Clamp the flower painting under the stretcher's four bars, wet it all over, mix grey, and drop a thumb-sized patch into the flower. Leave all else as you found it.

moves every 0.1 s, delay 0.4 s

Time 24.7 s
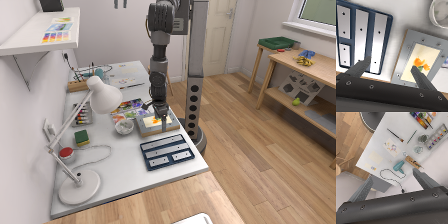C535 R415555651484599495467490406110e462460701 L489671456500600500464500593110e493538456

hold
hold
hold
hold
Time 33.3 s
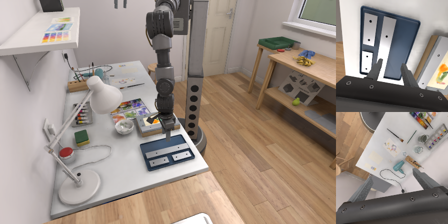C535 R414555651484599495467490406110e462460701 L497674435500600501468500595050e492545456

L500499500
hold
hold
hold
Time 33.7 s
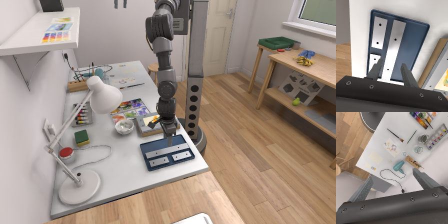C535 R414555651484599495467490406110e462460701 L498675429500600500468500595050e491548456

L500515500500500500496
L501529500
L501536501
L501530499499499500500
L500523500
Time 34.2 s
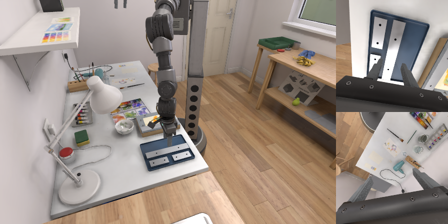C535 R415555651484599496467490406110e462460701 L498675429500600501468500595050e491548456

L500515501
L500508501
hold
hold
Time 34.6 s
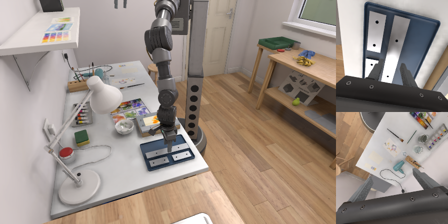C535 R414555651484599495467490406110e462460701 L499687429500600501468499595046e490561459

hold
L500499500500500500460
L500499500500500500460
L501499500500500500460
